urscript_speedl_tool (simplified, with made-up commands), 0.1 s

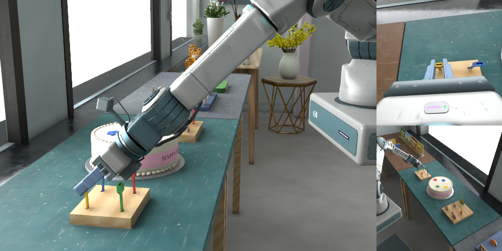R -200 361 897, -72 69 11, 17 1 99, 18. Camera 429, 0 26 97, 100 0 0

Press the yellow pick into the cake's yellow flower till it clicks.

speedl(in_tool([0.105, 0.044, -0.095, 0.00, 0.00, 0.00]), a=5)
rq_move(255)
